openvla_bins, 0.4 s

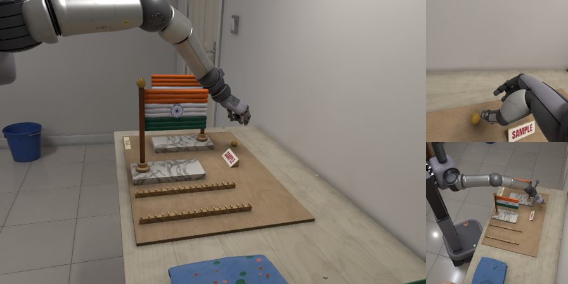R 88 -73 1109, 7 63 77, 90 29 -32, 23, tips 12 15 105, 12 64 106, 5 37 62, -9 34 55. Base. Camera 1257, 6 -92 -37

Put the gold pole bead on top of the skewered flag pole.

123 154 148 126 120 114 73 128 128 128 128 128 128 128 128 128 128 128 128 128 128 128
